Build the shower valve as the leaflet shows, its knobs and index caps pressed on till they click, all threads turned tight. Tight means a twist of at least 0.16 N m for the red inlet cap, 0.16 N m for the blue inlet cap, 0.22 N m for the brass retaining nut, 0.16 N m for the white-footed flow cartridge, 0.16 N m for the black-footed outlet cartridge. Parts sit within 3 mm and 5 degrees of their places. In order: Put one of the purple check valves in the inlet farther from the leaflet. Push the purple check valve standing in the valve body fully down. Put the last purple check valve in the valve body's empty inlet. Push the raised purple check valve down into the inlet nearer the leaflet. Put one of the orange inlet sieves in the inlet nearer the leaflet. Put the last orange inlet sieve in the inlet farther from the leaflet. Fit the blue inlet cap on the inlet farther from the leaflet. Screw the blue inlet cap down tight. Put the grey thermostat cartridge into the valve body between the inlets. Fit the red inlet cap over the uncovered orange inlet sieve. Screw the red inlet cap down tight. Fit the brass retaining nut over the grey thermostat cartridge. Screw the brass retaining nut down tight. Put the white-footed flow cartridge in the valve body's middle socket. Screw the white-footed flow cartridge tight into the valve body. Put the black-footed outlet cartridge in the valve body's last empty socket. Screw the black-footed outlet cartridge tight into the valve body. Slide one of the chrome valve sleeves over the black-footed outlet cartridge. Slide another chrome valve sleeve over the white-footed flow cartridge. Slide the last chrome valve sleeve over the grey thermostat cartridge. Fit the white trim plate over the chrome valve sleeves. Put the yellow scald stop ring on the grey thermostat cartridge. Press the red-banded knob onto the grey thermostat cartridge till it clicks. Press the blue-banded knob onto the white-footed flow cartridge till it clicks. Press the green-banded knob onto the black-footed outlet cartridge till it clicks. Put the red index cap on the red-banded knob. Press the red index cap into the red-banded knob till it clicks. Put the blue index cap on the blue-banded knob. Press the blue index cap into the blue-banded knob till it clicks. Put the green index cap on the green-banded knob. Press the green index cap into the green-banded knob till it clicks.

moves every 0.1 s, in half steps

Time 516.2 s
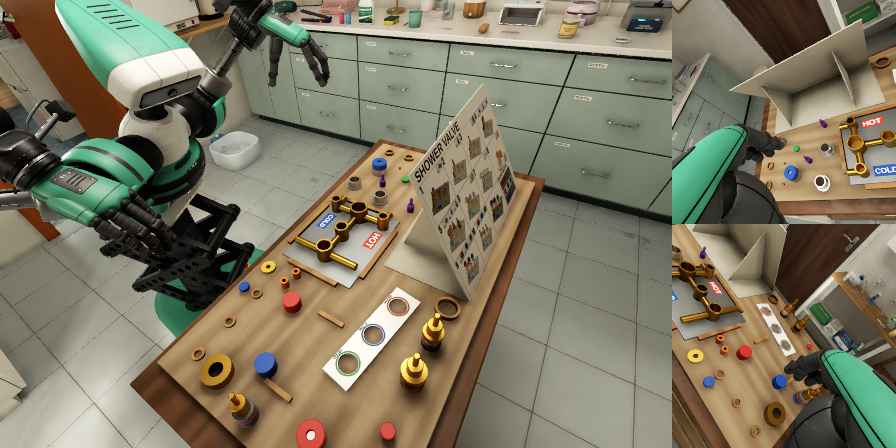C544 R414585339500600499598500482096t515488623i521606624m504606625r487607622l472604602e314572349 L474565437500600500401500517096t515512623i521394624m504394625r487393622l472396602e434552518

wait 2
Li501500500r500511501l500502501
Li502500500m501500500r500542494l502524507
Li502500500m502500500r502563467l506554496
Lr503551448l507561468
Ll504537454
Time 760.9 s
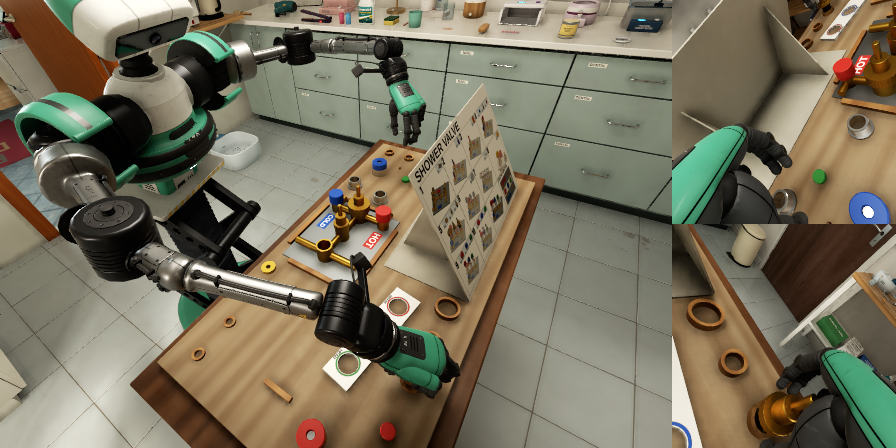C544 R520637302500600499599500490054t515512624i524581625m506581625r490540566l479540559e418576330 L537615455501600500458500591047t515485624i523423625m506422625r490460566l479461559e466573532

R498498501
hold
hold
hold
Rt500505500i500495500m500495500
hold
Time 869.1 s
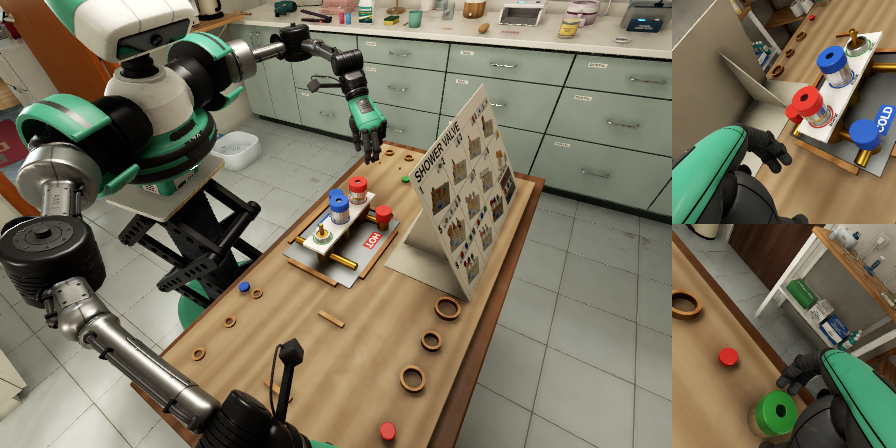C544 R493638267499600499596501473057t515511625i524582625m506583626r490540566l478539560e402574319 L510615438500600500458500591052t515487624i524420625m507420625r490460566l479461560e464571535

hold
hold
Rt500502500i500497500m500497500
Rt500505500i500495500m500495500
Ri500495500m500495500
Rt500504500i500495500m500494500
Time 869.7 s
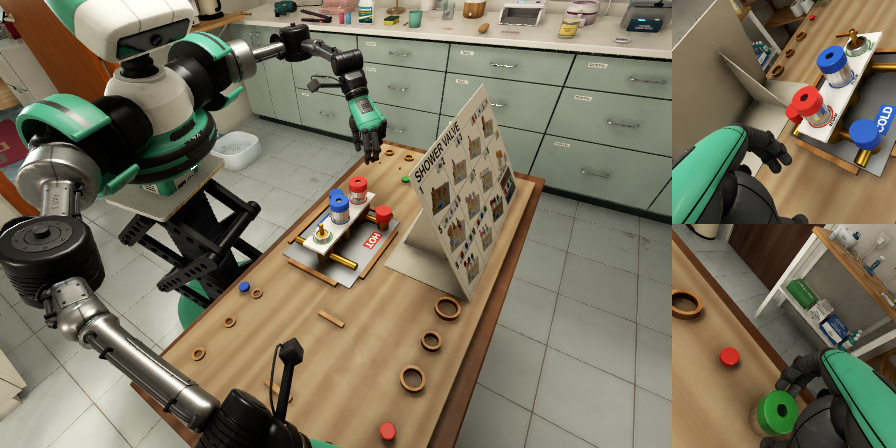C544 R493638267499600499596501473048t515515625i524577625m506578626r490540566l478539560e402574319 L510615438500600500458500591052t515487624i524420625m507420625r490460566l479461560e464571535

Rt500504500i500495500m500494500
Rt500504500i500495500m500494500
Rt500504500i500495500m500494500
Rt500499500i500495500m500499500
Rt500505499i499498499m500497498
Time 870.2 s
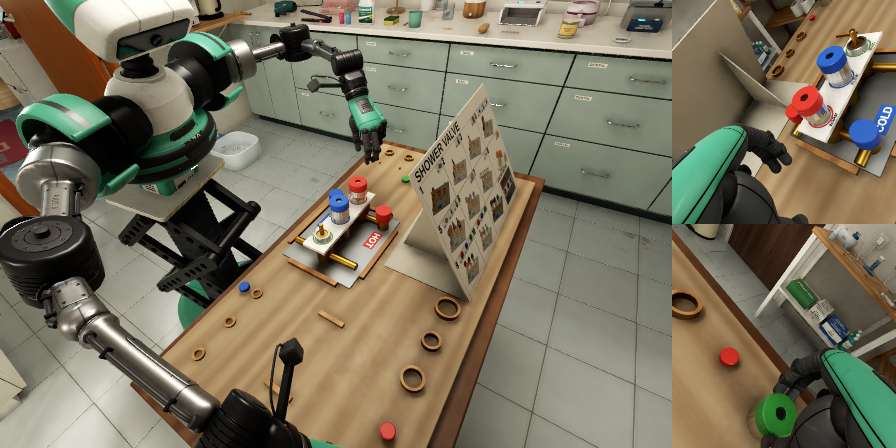C544 R493638267499600499596501473040t515516625i524571626m506572626r490540566l478539560e402574319 L510615438500600500458500591052t515487624i524420625m507420625r490460566l479461560e464571535

Rt501516497i499494498m500493497r500500498l500500498
Rt502526494i499491498m500489496r500500497l501500497
Rt502527493i499489497m500488496
R501494502t502526493i498487497m500487496r500500497l501501497
R500480513500496500500r500500497
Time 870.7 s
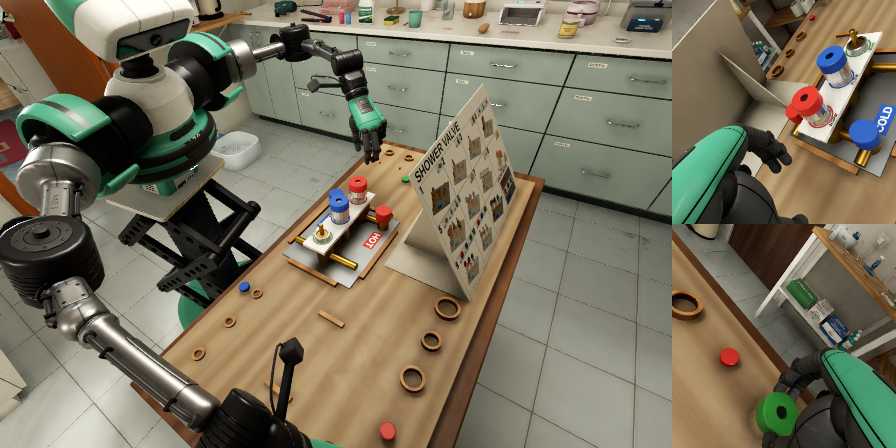C544 R493637267499600499596501473036t515520624i524571625m506571625r490540562l479540556e402574319 L510615438500600500458500591052t515487624i524420625m507420625r490460566l479461560e464571535

R496464531500490500500l500500498
R490452564500488500500r500500497l500500498
R487450592500486500500e436456477
R487454613500484500500r500501497l500501498e437460483
R486458620502484499500e446470487
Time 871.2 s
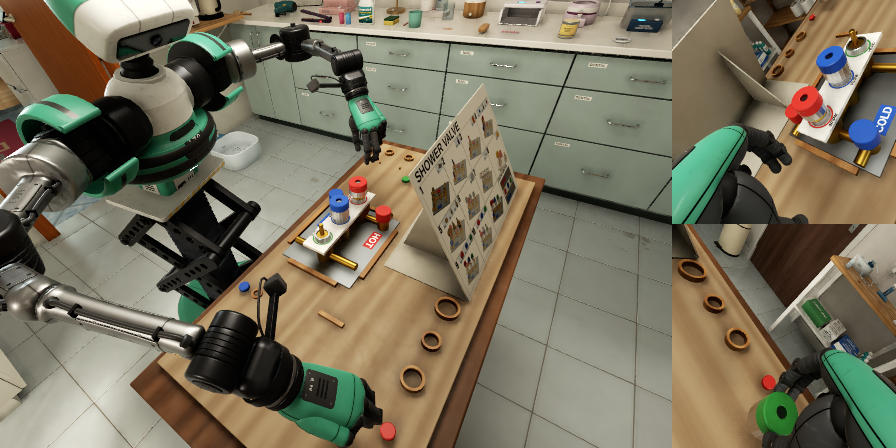C544 R491626289500600499599500486036t515520624i524571625m506572625r490541558l479541553e389565314 L510615438500600500458500591052t515487624i524420625m507420625r490460566l479461560e464571535

R486458625502484499500l500501498e455478492
R486460625503484501500r499501498e466482495
R486458625501482502500e478482498
R485462623501482502500e487486500
R488458624501484502500t503525493r500502499l500500499e492484502
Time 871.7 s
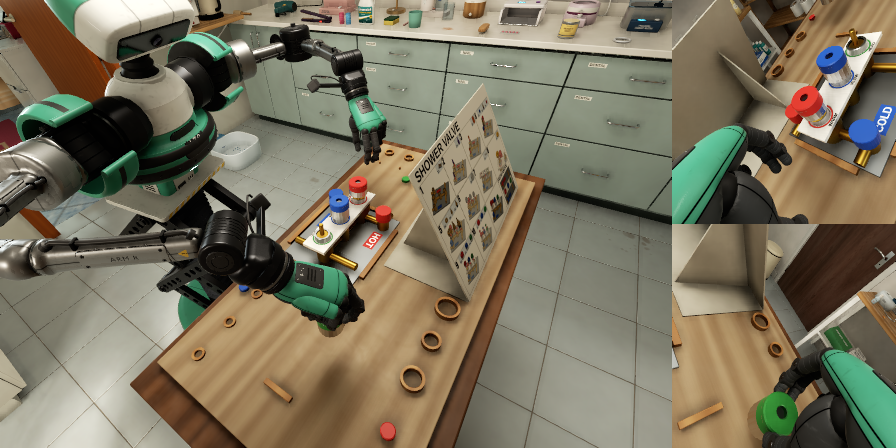C544 R488615322500600500600500501036t515520624i524571625m506572625r490542556l478542551e380560313 L510615438500600500458500591052t515487624i524420625m507420625r490460566l479461560e464571535

R488458624503484501500e502482504
R486460625502484499500e507480505
R485460623500484500500e515476508
R485460623501482502500e526474511
R486464620501482502500e532474513
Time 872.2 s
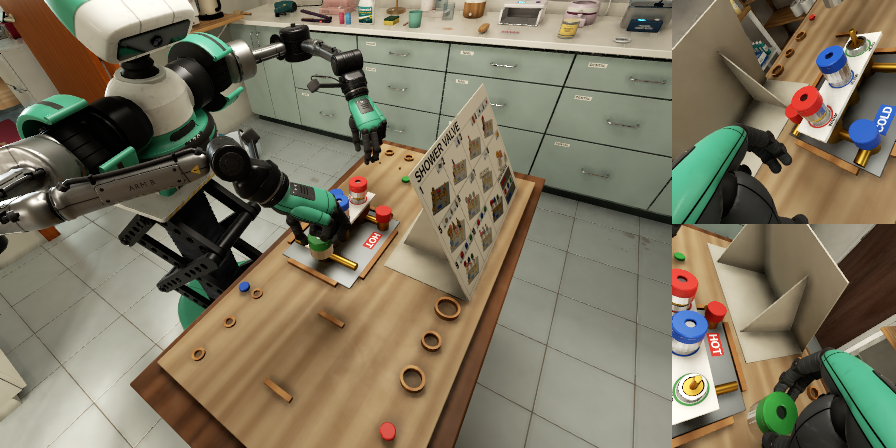C544 R484605355500600500599500516036t515520624i524571625m506571625r490543555l478541551e383554314 L510615438500600500458500591052t515487624i524420625m507420625r490460566l479461560e464571535

R488478615502484499500e532474515
R488496603502486499500
R491518570501490502500
R495528539
R498524514
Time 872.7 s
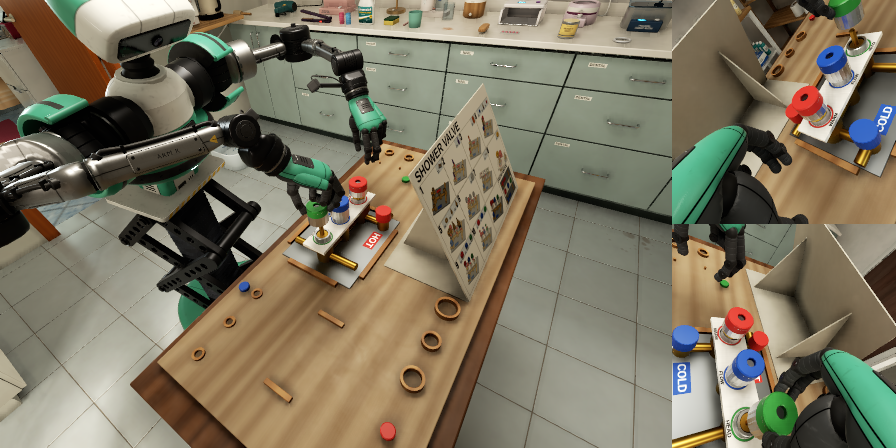C544 R482607375500600500597500525036t515520624i524571625m506571625r490543555l478541551e391550318 L510615438500600500458500591052t515487624i524420625m507420625r490460566l479461560e464571535

hold
hold
hold
R503502501t503531491i498484496m499484495
R505508502t505545481i497476492m499477490r500500501l500500501
R503512501t505548478i497475491m499475489
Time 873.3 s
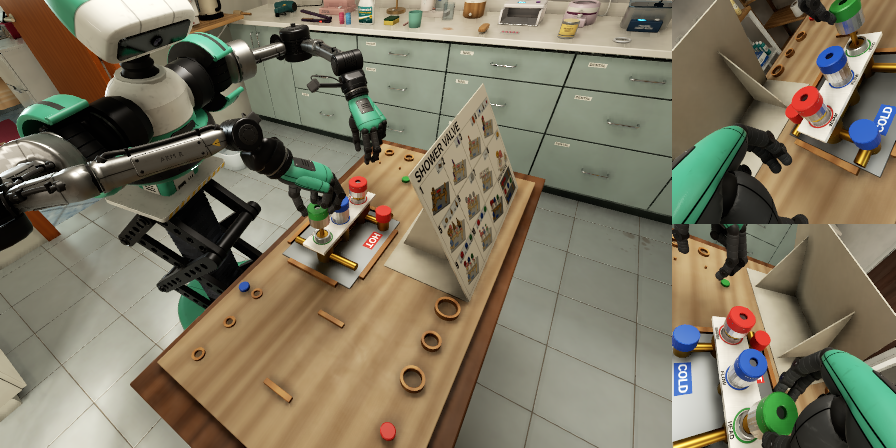C544 R483608375500600501597500524035t515520624i524571625m505571625r490543556l478542551e392551318 L510615438500600500458500591052t515487624i524420625m507420625r490460566l479461560e464571535

R500516500t506550477i497473491m500474489
R500522500l501500500
R500528500
R498528501
R498526501
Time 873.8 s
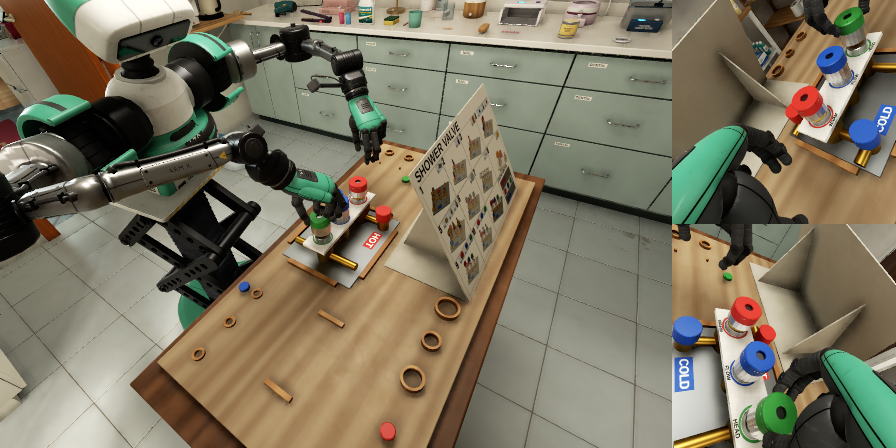C544 R483615375500600501597500524035t514520624i525570625m507570625r490543556l478542551e393553317 L510615438500600500458500591052t515487624i524420625m507420625r490460566l479461560e464571535

R497524499
R497524499e499502498
R495530498500500500500
R494538497
R495538496
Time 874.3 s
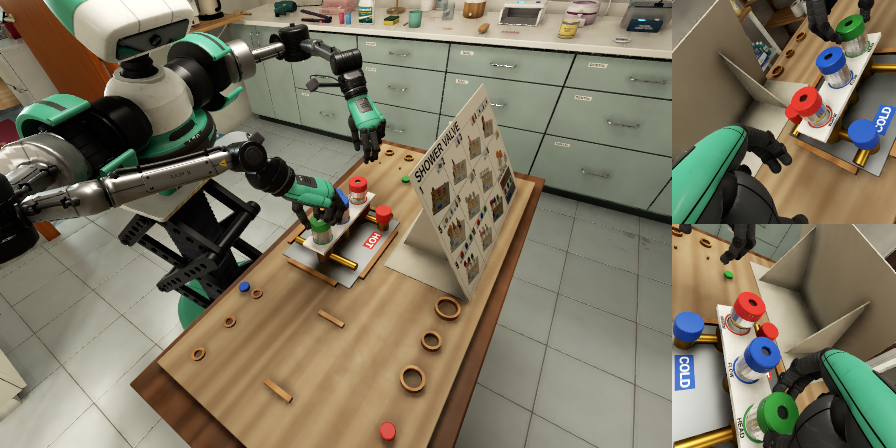C544 R483617375502600501597498525035t514520624i525570625m507571625r490543556l478542551e393554317 L510615438500600500458500591052t515487624i524420625m507420625r490460566l479461560e464571535

hold
R496522497
R497510499
R499506498
R497504499
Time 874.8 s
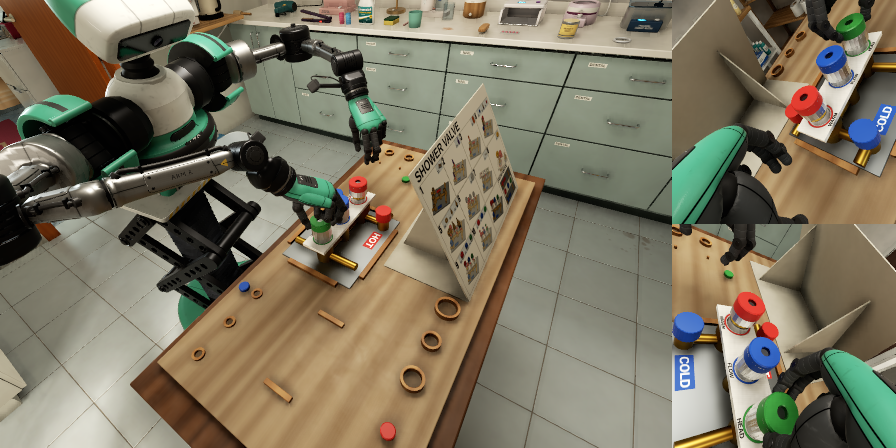C544 R483617375501600501597499525035t514520624i525569625m507570625r490543556l478542551e393554317 L510615438500600500458500591052t515487624i524420625m506420625r490460566l479461560e464572535

R497504499
hold
hold
R500500500500500500500
hold
hold
hold
R500498500500500500500
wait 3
R500502500t504538487i497482495m499481493r500500499 L480490513t500497500i500503500m500504500
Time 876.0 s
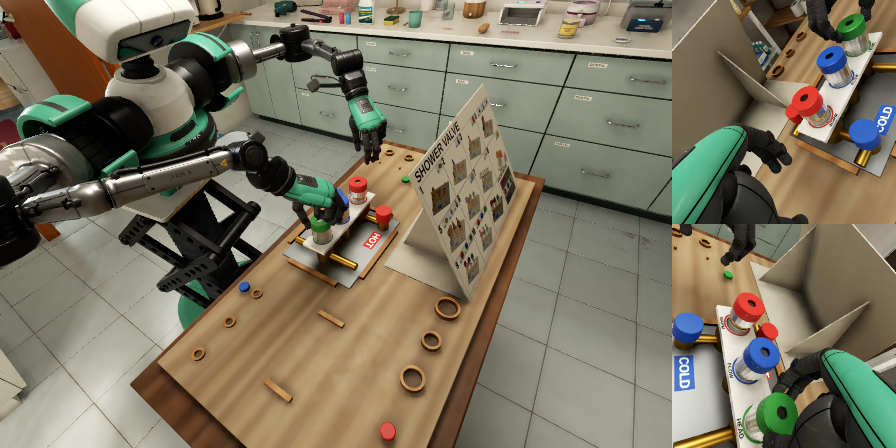C544 R483617375501600501597498524035t514520624i525569625m507570625r490543556l478542551e393554317 L510615438500600500458500591052t515487624i524420625m507420625r490460566l479461560e464571535

R497506499499500503500t501512498i499495499m500494499r500500499 L460484528t500495500i500505500m500505500
Rt500499500i500501500m500501500r500500501 L450494535i500505500m500505500
R497506499499502503500t500499500i500501500m500501500r500500501 L454512533t500496500i500505500m500504500
Rt500499500i500501500m500501500 L472514519t500496500i500504500m500503500
R498500501t500498500i500502500m500501500 Lt500498500i500501500
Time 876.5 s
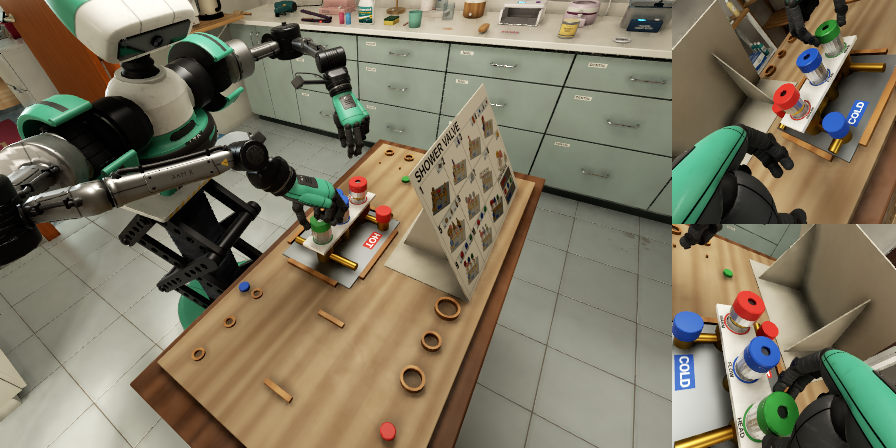C544 R483617375500600501597499524040t514518625i525572625m507573626r490543557l478542551e393554317 L500615445500600500458500591039t515481624i524427625m506427625r490460566l479461560e455572544

R500476500t501494499i499506500m500505500r500499501l500499501 Lt501491499i499504500m500505499r500500498l500500499
R500446496500502500500t501493500i499511500m500510500r500500503 Lt500499500i500501500m500501500r501500500l501500500
R505420479500504500500t501496500i499508500r500498506l500498505 Lt500492499i499505499m500504499r500500499l500500499
R511416456500506500500t501500500i499502500m499503500r500499504l500499504 Lt500503500i500499500m500498500r500500501l500500501
R521448424500512500500t500502500m499498500r499500503e478492496
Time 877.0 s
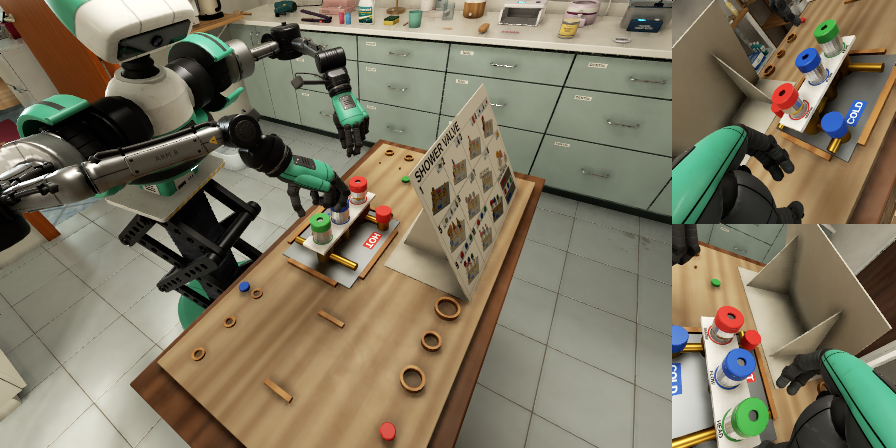C544 R484603370500600501598499521055t515512624i524582625m507583626r490541562l478539555e390551317 L500615445500600500458500591029t515474624i523431625m506431625r490460565l479461559e456572543

R530490398500516500500r500500502l501500502e481502494
R534524388500518500500i500499500r500500502
R532540389500518500500r500500502
R530548389500518500500r500500502l500500502
R531546391500518500500r500499501
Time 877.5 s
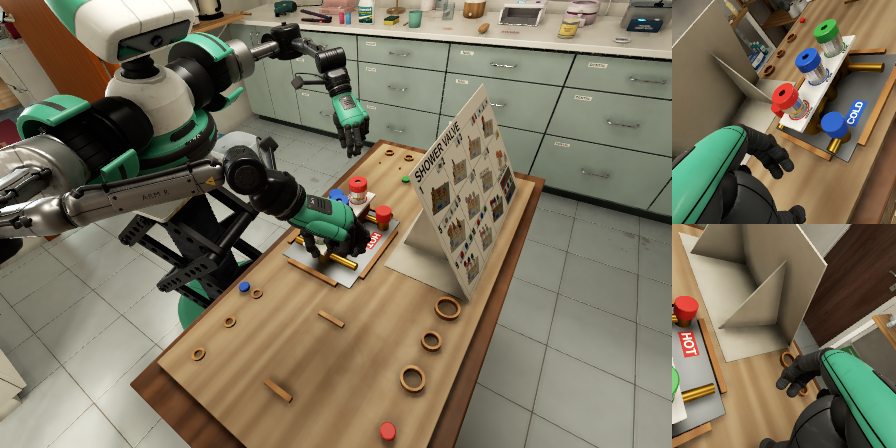C544 R492608342500600501600500505052t515513624i524580625m506580626r490542565l479539558e387556315 L500615445500600500458500591036t515479624i523428625m506428625r490460566l478461560e456572543

R531546391498518501500r500499501e513516500
R533546390497518499500l500500501e520514503
R533546390497518499500e525516505
R531548391499518498500e531518507
R532546393499518498500
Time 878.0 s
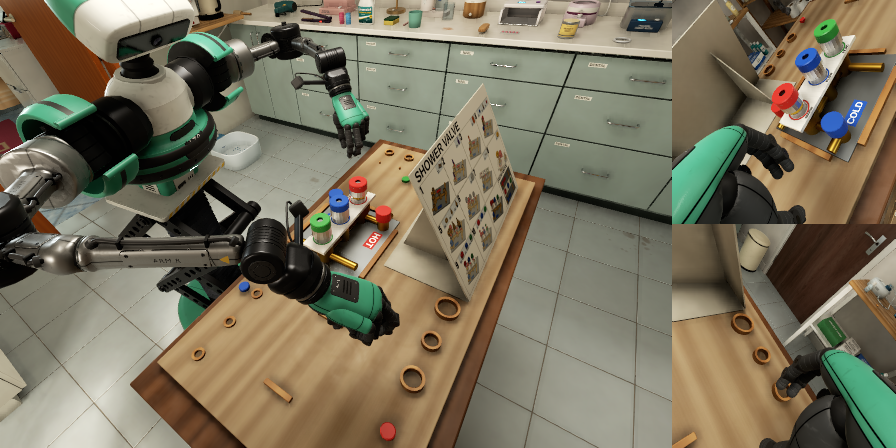C544 R500621312499600500599501489052t515513624i524580625m506580626r490541566l478539559e393560316 L500615445500600500458500591036t515479624i523428625m506428625r490460566l478461560e456572543

R532546393499518498500
R530546398497516499500
R528546406497514499500
R524542429499512498500
R516536453499508498500
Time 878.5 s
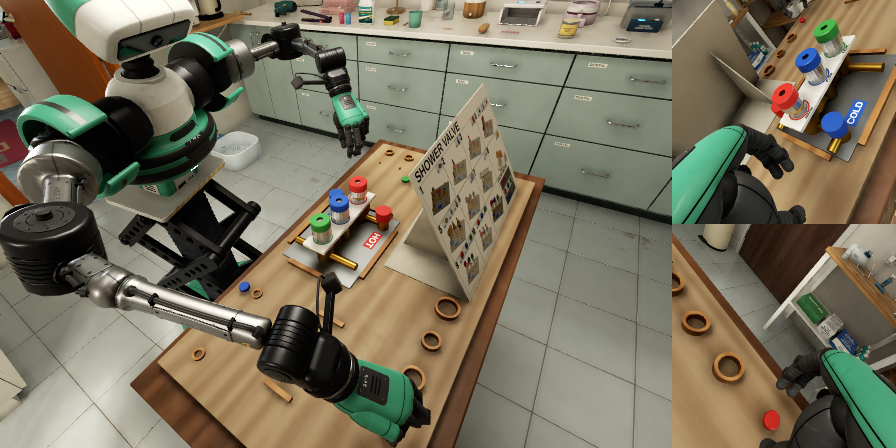C544 R507633286499600500597501475052t515513624i524580625m506580626r490541566l478539560e407570321 L500615445500600500458500591036t515479624i523428625m506428625r490460566l478461560e456572543

R509520479
R503506494
hold
R499500503500502500500
hold
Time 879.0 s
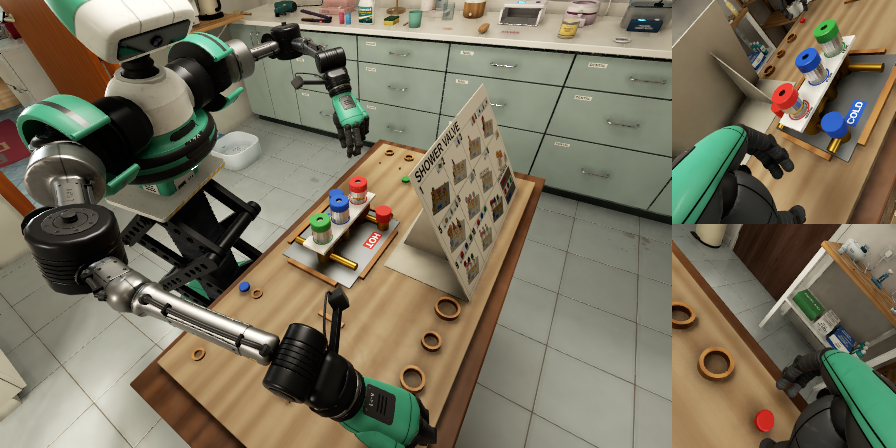C544 R508636283500600499596500473052t515513624i524580625m506580626r490541566l478539560e409573323 L500615445500600500458500591036t515479624i523428625m506428625r490460566l478461560e456572543

R500498500
R499498498t500503500i500497500m500497500
R499502498t500505500i500495500m500494500
R496510497498500501500t500505500i500495500
R497530499t500504500i500495500m500495500
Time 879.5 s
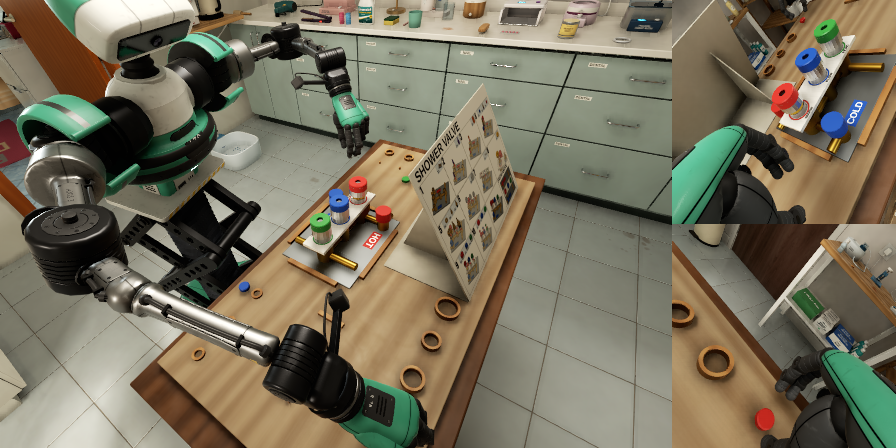C544 R508636283500600499596500473045t515516624i524576625m506576626r490541566l478539560e409573323 L500615445500600500458500591036t515479624i523428625m506428625r490460566l478461560e456572543

R497546499t500504500
R500536500t500504500i500497500m500497499
Rt500501500i500499500m500499500
Rt500501500
Rm500501500
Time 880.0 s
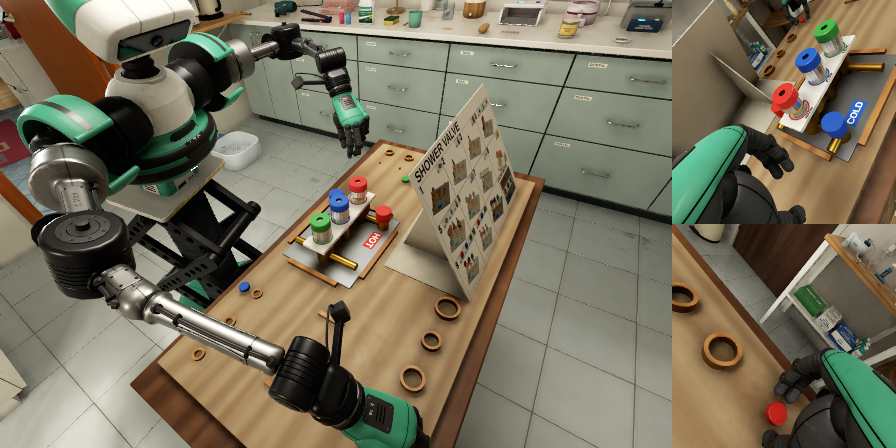C544 R507643283499600499596500473036t515521624i524572625m506572626r490541566l478539560e410576324 L500615445500600500458500591036t515479624i523428625m506428625r490460566l478461560e456572543

hold
hold
Rt500505500i500495500m500495500
hold
Rt500505500i500495500m500495500
Rt500504500i500494500m500495500
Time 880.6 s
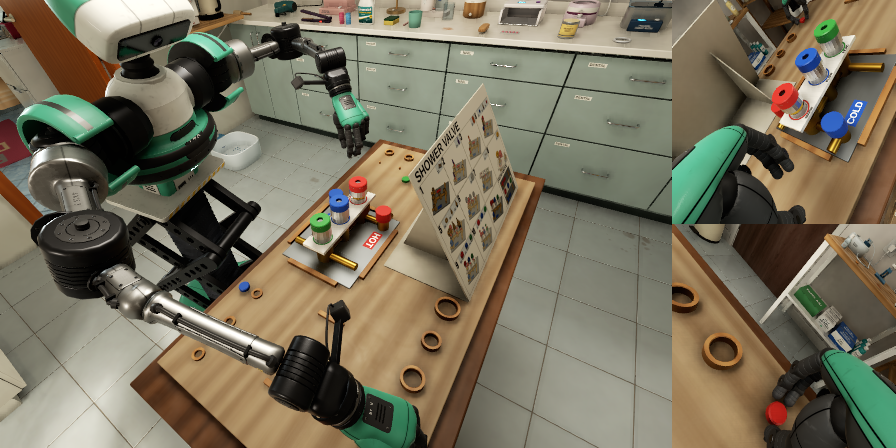C544 R507643283499600499596500473025t515526624i524567626m506567625r490541566l478539560e410576324 L500615445500600500458500591036t515479624i523428625m506428625r490460566l478461560e456572543

Rt500504500i500495500m500495500
Rt500504500i500494500m500495500
Rt500502500i500499500m500495500
Rt500499500m500495500
Rt500503499i499497499m500499499
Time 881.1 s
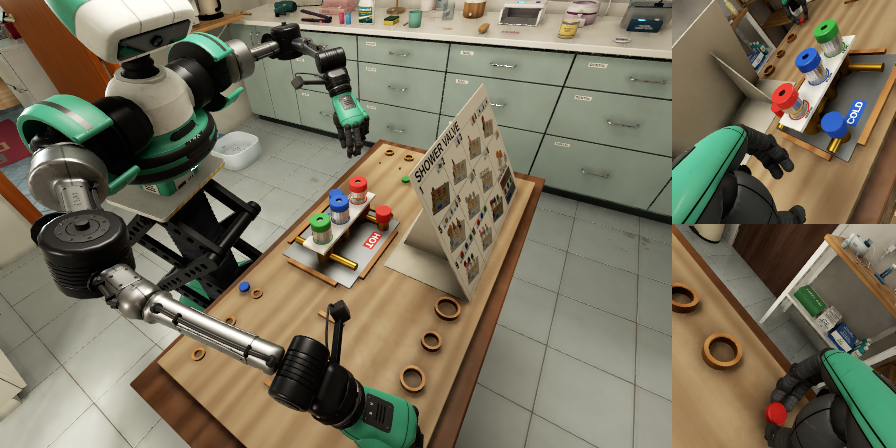C544 R507643283499600499596500473019t515528625i524563626m506561626r490541566l478539560e410576324 L500615445500600500458500591036t515479624i523428625m506428625r490460566l478461560e456572543

Rt500508498i499494499m500499499r500500499l501500499
Rt500509498r500500497l501500497
Rt501509498m500497499
R499490507500496500500t501509498i499495498r500500497l501500497
R498472522500492500500m500496498r500500497l501500498
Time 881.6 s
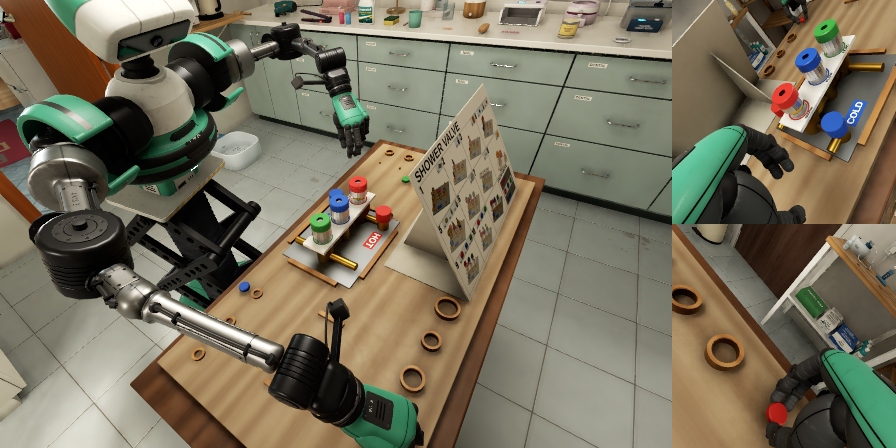C544 R507642284499600499597500475017t514529624i524562626m506561625r490540562l479539556e410576323 L500615445500600500458500591036t515479624i523428625m506428625r490460566l478461560e456572543

R498458548500488500500t502509498l500500498e473462483
R495452581500486500500t502510498r500500497l500500498e464454478
R495454607500482500500i499494499l500500498e461454482
R494458618502480499500t501512497i499494498r500501497l500501498e468460487
R495460624503480501500i499493498m500496499l500501498
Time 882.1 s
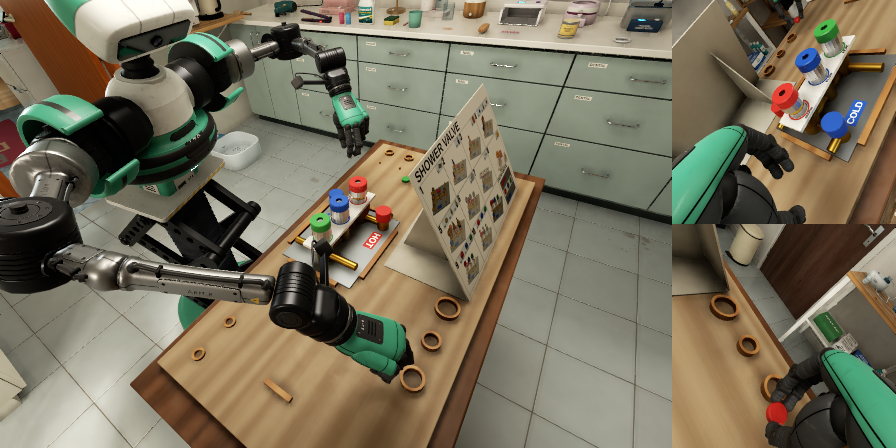C544 R507631309500600499599500490017t515529624i524562626m506561625r490541558l479540553e401565319 L500615445500600500458500591036t515479624i523428625m506428625r490460566l478461560e456572543

R496460626501480502500r500501498
R495460624500480500500m500495498r500501498l500501499
R495462624500480500500e504470507
R495462624501480502500
R496460626501480502500t502512497r499501499l500501499
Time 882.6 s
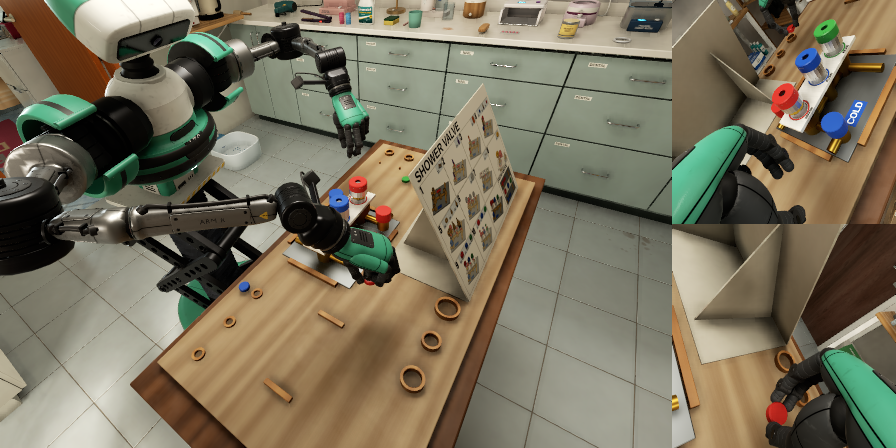C544 R506620342500600499600500508017t515529624i524562626m506561625r490542556l478541551e401558320 L500615445500600500458500591036t515479624i523428625m506428625r490460566l478461560e456572543

R496462626503480501500
R495462624503482501500e527472522
R494462623500482500500e534468530
R495460624500480500500e535470532
R495464624501480502500e539476536
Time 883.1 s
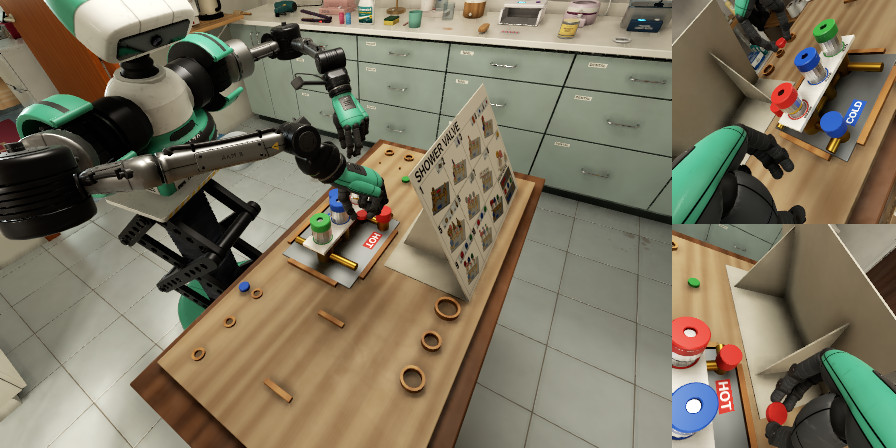C544 R505610376500600499597500526017t515529624i524562626m506561625r490543556l478542551e409551326 L500615445500600500458500591036t515479624i523428625m506428625r490460566l478461560e456572543

R497460624502480499500e541478540
R495474620502480499500e543482543
R496488613500482500500e542484546
R496506588500486500500
R496526554500492500500
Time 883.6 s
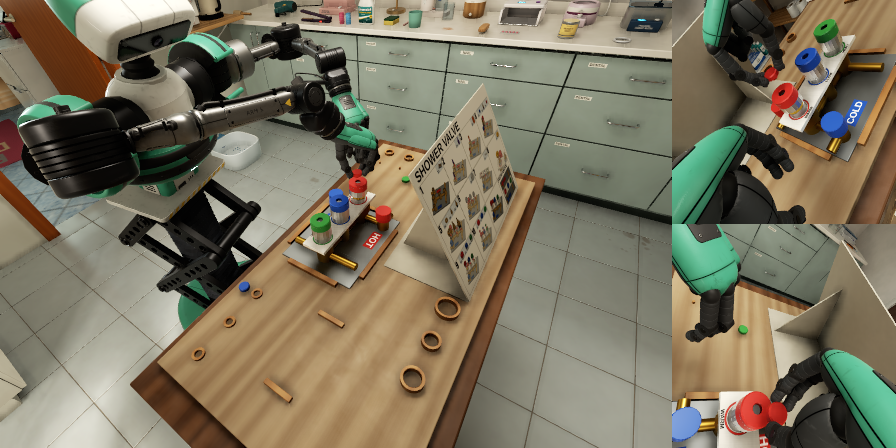C544 R505607404500600499592500540017t515529624i524562626m506561625r490543556l478542551e420546337 L500615445500600500458500591036t515479624i523428625m506428625r490460566l478461560e456572543

R499528523502496499500
R499516507
hold
hold
hold
R500502500
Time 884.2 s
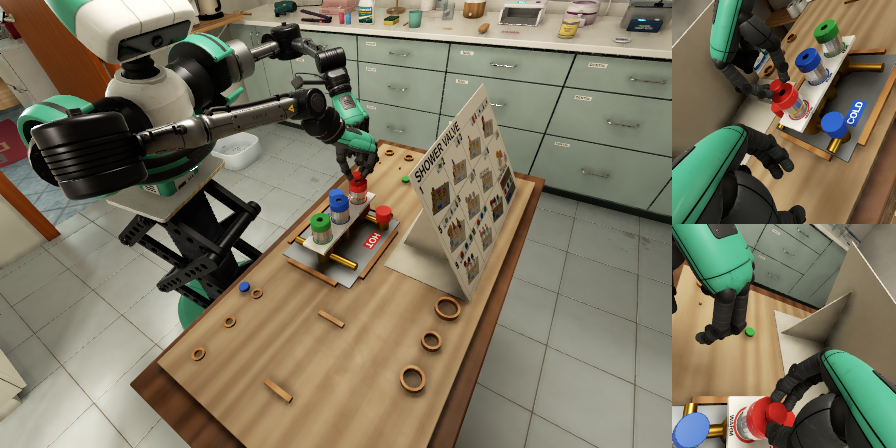C544 R505610406501600500591500541017t515529624i524562626m506561625r490543556l478542551e421548339 L500615445500600500458500591036t515479624i523428625m506428625r490460566l478461560e456572543

R503506501
R501512502
R500516500
R498512501
R500504500
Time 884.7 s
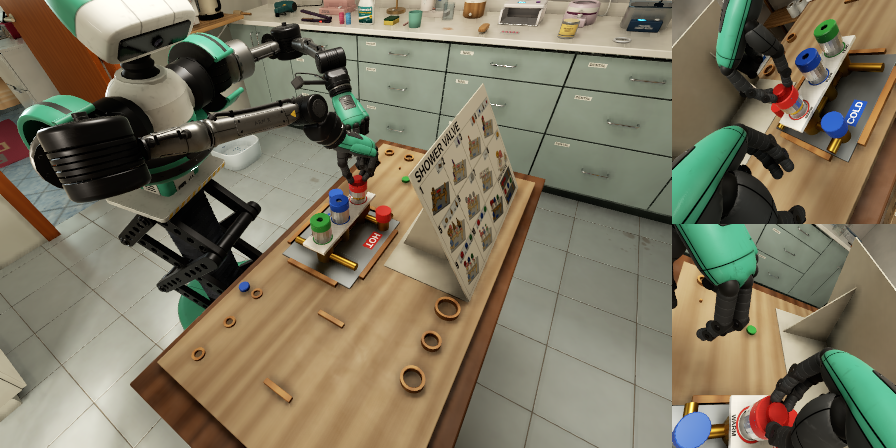C544 R505612406501600500591500541017t515529624i524561626m506561625r490543556l478542551e422549339 L500615445500600500458500591036t515479624i523428625m506428625r490460566l478461560e456572543

hold
hold
Rt501506498i499497499m500498499
Rt500501500i500501500m500500501
R500502500500498500500t500499500m500501500
Rt500499500i500502500m500502500
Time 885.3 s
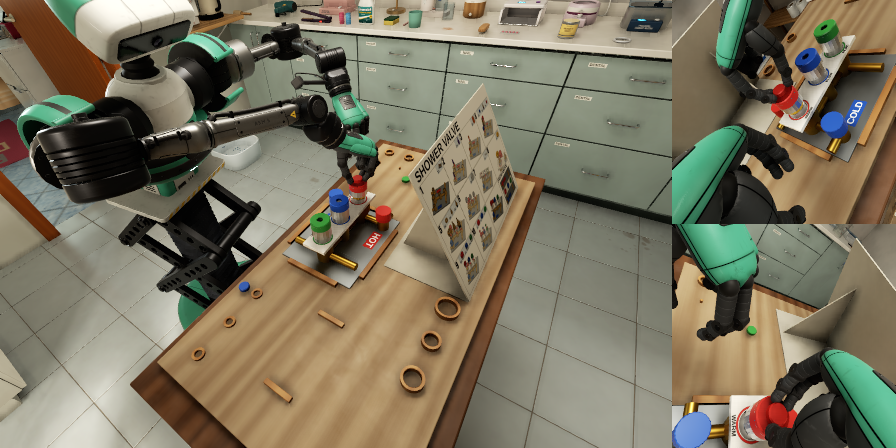C544 R505612406501600500591499542019t515527625i524562625m506562625r490543556l478542551e422549338 L500615445500600500458500591036t515479624i523428625m506428625r490460566l478461560e456572543

Rt500498500i500503500m500503500
R500500500498498501500t501498500i500504500m500503500
R499484498498500501500t501497500i500508501m500506500r500500503l501498503
R496470497500502500500t500499500i500508501m500506500r500499503l500499503
R488472490i500503500m500503500r500498507l501498506
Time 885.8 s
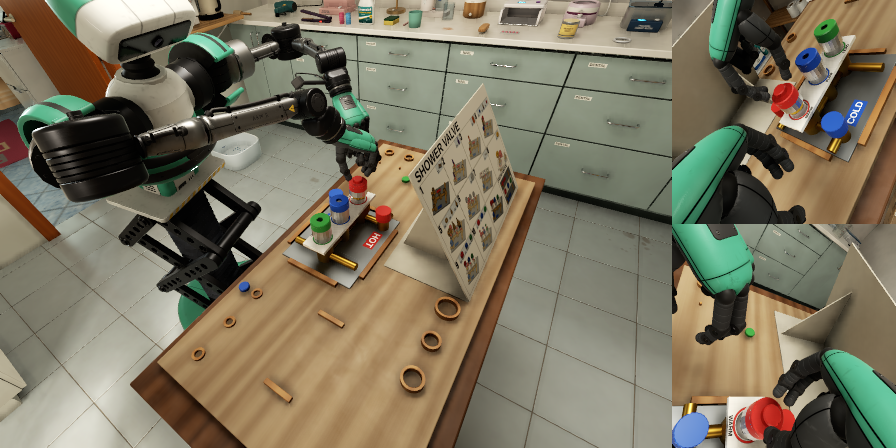C544 R504609406501600500591499542030t515525625i524570626m506569625r490542558l478541553e421548338 L500615445500600500458500591036t515479624i523428625m506428625r490460566l478461560e456572543

R481488481501502502500r500499504l500499504e479492482
R482498478l500500503e484494486
R485504485i500499500r500500502l500500502
R492514493
R496518497r500500502
